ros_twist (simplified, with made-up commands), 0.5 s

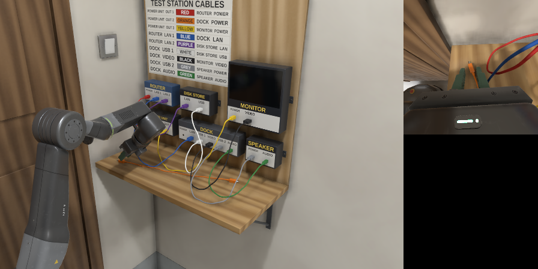R 573 236 838, -3 71 -71, 100 6 2, 26. Base. Camera -201 -777 1426, 72 58 -37, 63 -78 0

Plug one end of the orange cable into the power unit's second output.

twist: {linear: {x: 0.001, y: 0.030, z: -0.033}, angular: {x: 0.00, y: 0.03, z: -0.03}}
gripper: {position: 0.026}
cmd_vel: {linear: {x: 0.000, y: 0.000}, angular: {z: 0.000}}
